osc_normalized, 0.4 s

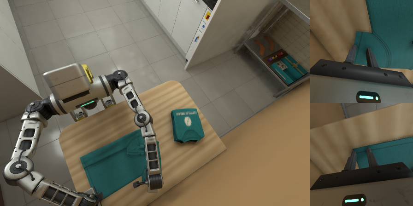R 557 -156 815, 0 0 -100, -100 -1 0, 31. L 620 127 816, 0 0 -100, -86 52 0, 30. Base. Camera 534 68 1768, -30 30 -91, 49 86 12

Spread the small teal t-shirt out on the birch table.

[0.000, 0.000, -0.021, 0.000, 0.000, 0.000, 0.45, 0.002, 0.002, -0.034, 0.000, 0.000, 0.000, 0.45, 0.000, 0.000, 0.000]
